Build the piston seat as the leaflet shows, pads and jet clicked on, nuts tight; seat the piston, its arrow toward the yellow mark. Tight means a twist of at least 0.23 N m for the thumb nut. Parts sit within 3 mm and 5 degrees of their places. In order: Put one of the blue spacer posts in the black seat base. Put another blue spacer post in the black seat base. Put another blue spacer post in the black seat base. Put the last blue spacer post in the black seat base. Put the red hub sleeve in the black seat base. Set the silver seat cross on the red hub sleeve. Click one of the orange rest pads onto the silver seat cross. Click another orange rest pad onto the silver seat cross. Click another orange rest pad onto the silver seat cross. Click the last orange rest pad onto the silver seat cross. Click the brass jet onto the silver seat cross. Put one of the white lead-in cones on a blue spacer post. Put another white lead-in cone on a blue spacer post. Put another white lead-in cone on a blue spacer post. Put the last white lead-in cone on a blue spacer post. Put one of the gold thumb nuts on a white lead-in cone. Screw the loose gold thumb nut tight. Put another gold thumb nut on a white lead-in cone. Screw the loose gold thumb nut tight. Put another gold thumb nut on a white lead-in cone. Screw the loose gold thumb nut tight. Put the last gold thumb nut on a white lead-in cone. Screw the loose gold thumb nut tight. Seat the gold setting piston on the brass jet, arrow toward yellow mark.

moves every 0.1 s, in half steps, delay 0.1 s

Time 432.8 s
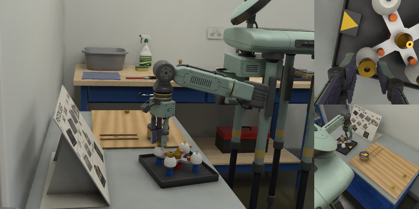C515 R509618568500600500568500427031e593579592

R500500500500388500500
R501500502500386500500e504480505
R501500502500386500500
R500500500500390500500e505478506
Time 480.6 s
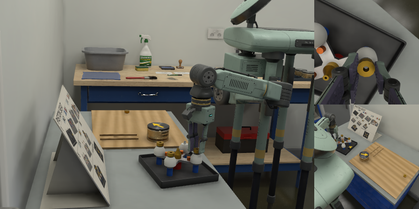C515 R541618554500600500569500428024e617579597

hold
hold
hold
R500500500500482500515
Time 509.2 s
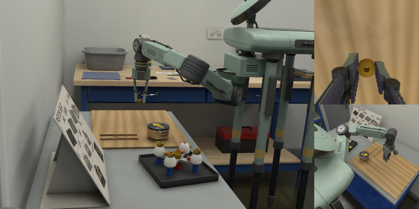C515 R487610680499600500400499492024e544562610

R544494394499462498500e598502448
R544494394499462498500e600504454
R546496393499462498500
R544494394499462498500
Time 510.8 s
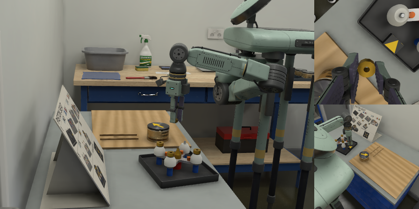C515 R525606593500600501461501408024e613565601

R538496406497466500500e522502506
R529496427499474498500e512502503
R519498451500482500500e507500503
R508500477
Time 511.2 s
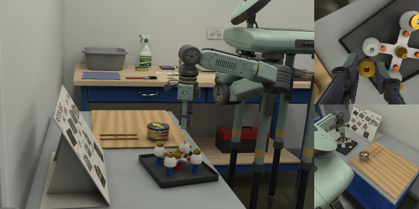C515 R531605577500600501479501402024e616565602

hold
R500500500
hold
R500502500
R500514500
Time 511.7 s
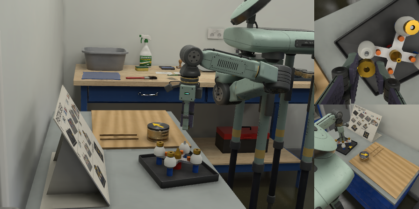C515 R532605576500600500480500402024e616565602

R500530500
R500542500
R500546500
R500538500
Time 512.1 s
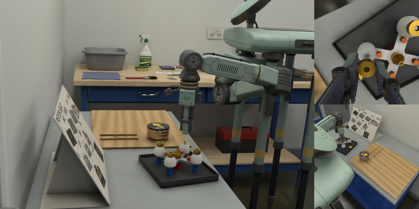C515 R532612576500600500480500402024e617569601

R500528500
R500518500
R501516502
Re501496502
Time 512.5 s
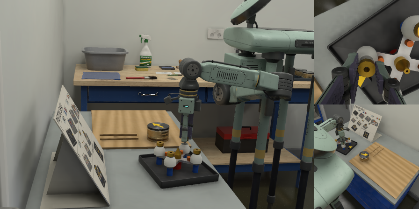C515 R532617576500600500480500402024e618572600

R500504500
hold
hold
R500502500500516500500
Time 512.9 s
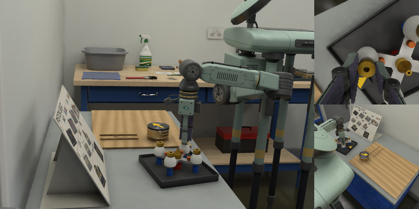C515 R532618577500600500480500402024e618571600

R500502500500536500500
R500500500500572500500
R500502500500600500500e496526491
R500502500500616500500e498518494
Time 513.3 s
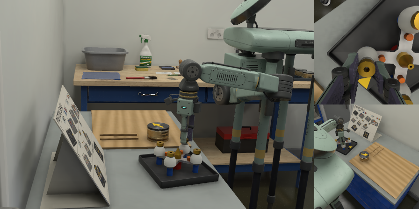C515 R532618577500600500456500410024e618573599

R500502500500616500500e500500500
R500502500500618500500e500502500
R500502500500618500500e499506498
R500502500500618500500e501496502
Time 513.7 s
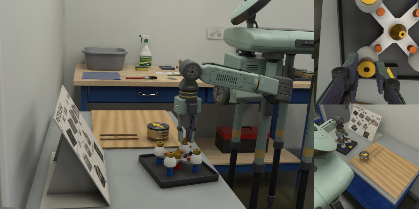C515 R532618577500600500404500471024e617575599

R500502500500620500500e499502498
R499502498500618500500e503500500
R499502498500616500500e501496502
R499502498501618502500e499506498
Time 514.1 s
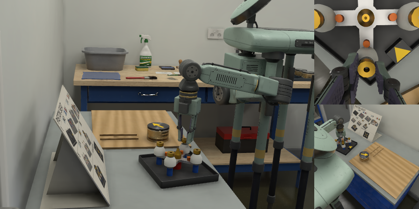C515 R532618577500600500414500551024e617575599

R499502498501616502500e500502500
R500502500500618500500e501496502
R500502500500618500500e499504498
R500502500500618500500e501496502
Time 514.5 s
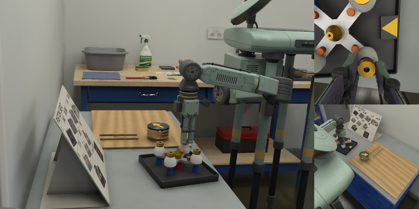C515 R532618577500600500490500599024e617575599

R500502500501616502500e501496502
R500502500501616502500
R500502500500618500500e500500500
R498502501500616500500e501494502
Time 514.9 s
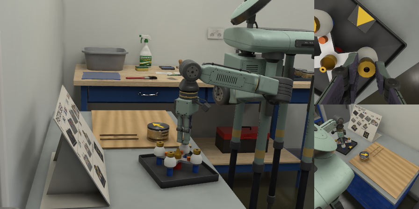C515 R532618577500600500567500575024e617576599

R498502501500616500500e498508497
R500502500500618500500e500500500
R500500500501620502500e501498502
R500502500500618500500e500502500
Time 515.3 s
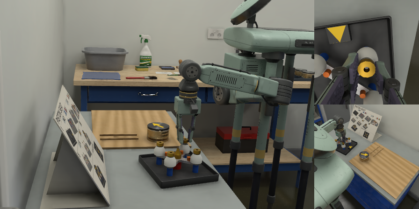C515 R532618576500600500599500512024e617576598

R500500500500616500500e501496502
R500500500501616502500e503500500
R500502500500614500500
R500500500500588500500e497524492
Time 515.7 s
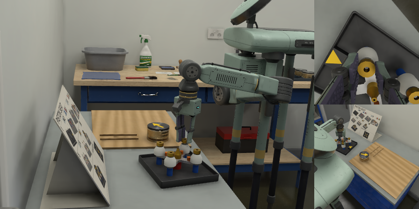C515 R532618577500600500569500428024e617576598

R500500500501560502500
R500500500500528500500
hold
hold
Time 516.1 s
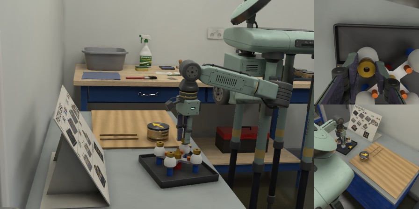C515 R532618577500600500538500408024e617579597

R500502500500482500515e502492503
R500502500500462500507
R502500499500432500500e505480506
R500498500500406500500
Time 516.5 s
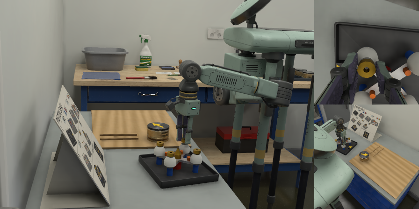C515 R532618577500600500549500413029e617578598

R500498500500390500500e504470509
R500500500500388500500e504466512
R500500500500390500500
R501500502500388500500e502466513
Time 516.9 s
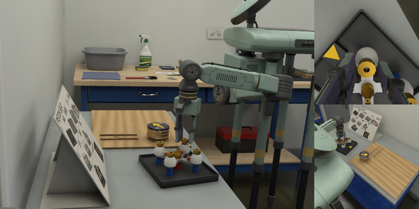C515 R532618576500600500597499475031e618571600

R501500502500388500500
R500498500500388500500
R500500500500390500500e502494503
R499500498500388500500
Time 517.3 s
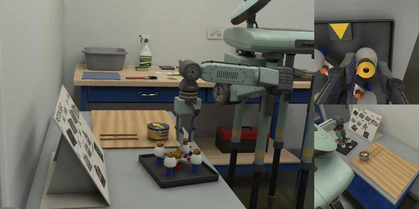C515 R532618577500600500590500543031e618566602

R500500500500388500500e500506497
R498498501500390500500
R498500501500390500500e502504499
R500500500500386500500e500502500
